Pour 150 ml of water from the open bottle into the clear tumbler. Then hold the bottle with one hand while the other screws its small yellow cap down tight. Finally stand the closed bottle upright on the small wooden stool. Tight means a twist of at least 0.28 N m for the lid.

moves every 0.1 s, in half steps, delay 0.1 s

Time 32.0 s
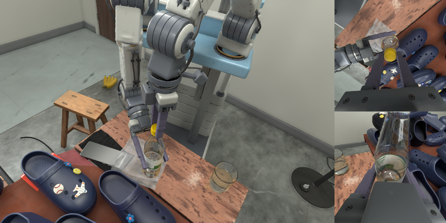C545 R509635327540538417410500456057e483538382 L506603333499600500515500401031e542500384

L503502500500650497500
L503502500500638497500
L503502500501620499500
R499498501 L503502500501594499500
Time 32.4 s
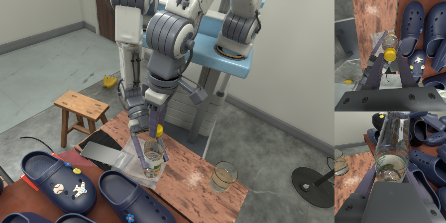C545 R509635327540538417410500456057e483538382 L506603334499600500443500418031e542500384

L503502500500570500500
L503502500499548499500
L503502500499534499500
hold
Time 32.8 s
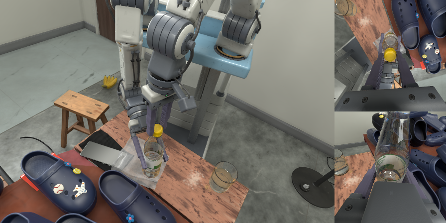C545 R509635327540538417410500456057e483538382 L506603334499600500419499441031e542500384

hold
hold
hold
hold
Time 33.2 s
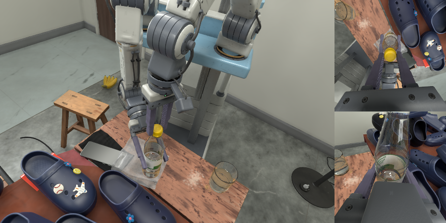C545 R509635327540538417410500457057e483538382 L506603334499600500417499444031e542500384

L500502500500510497500
L500502500500520497500
L500502500500530497500
L503500500500532500500
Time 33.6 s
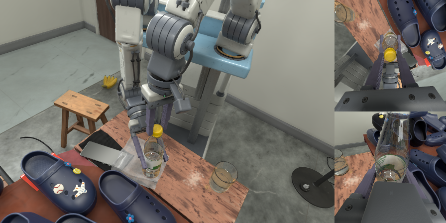C545 R509635327540538417410500457056e483538382 L506604334500600500413500451031e542500384

L503500500500528500500
L503500500500522500500
L501500501499516499500
hold
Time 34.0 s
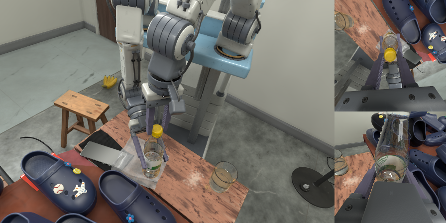C545 R509635327539538416410499457057e484538382 L506604334499600500408499462031e542500384

hold
hold
R499500501499498499494 L501498499501504499500
L501498499501508499500
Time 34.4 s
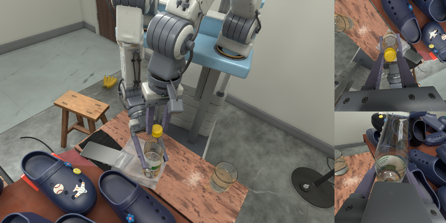C545 R509635327539538416410499457057e484538382 L506604334499600500407499463031e542500384

R499500501501498499494 L501500499501512499500
R501500501501498499500 L503500500500518500500
L503498500499520499500
L501498501499520499500
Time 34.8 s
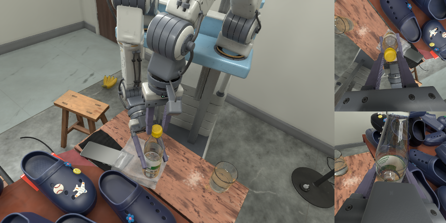C545 R509635327539538416409499458056e484538382 L506604334499600500405499469031e542500384

hold
hold
hold
L501498499500506500500
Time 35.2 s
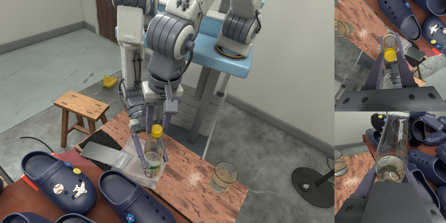C545 R509635327539538416409499458056e484538382 L506604334499600500404500474031e542500384

hold
hold
hold
L500498500499502499518
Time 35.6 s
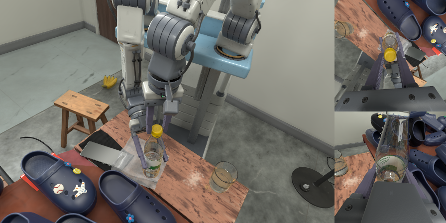C545 R509635327539538416409499458056e484538382 L506604334499600500403499474031e542500384

hold
hold
L500500500500502500500
L500500500
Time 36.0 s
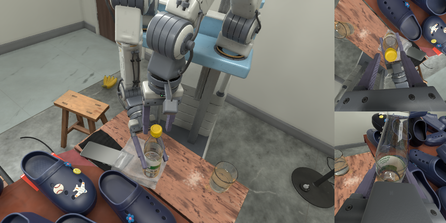C545 R509635327540538417410500457055e483538382 L506604334500600500403500475049e542500384

hold
hold
L500470500
R496498502 L504442498
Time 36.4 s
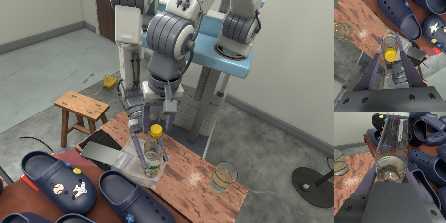C545 R509635327540538417410500457055e483538382 L506603334500600500403500476049e542500384

R475496509500506500500 L527420492490500502500
R448494520500514500500 L555420486482500505500
R416490533500526500500 L587442478469500509500
R389488544500534500500 L608466473462500511500
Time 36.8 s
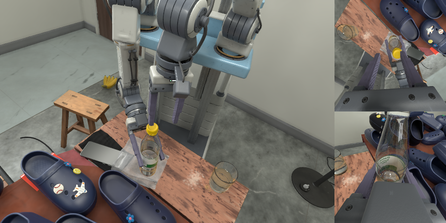C545 R503635329535538414408500462055e480537382 L513591332497600492403496476049e549493391

R368486551500540500500 L618486472459500511500
R357486557500542500500 L614494473459500511500
R352486560499544501500 L603496476465500511500
R349486563499544501500 L589496479469500509500
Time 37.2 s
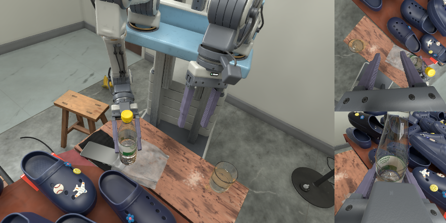C545 R482633338516538409402500483055e469536384 L530590327491595471404484478049e560487401

R350486564500544500500 L569496483476500508500
R350488567500546500500 L553496487482500505500
R353490570500546500500 L532498492
R355494574500546500500 L518500495494500500500
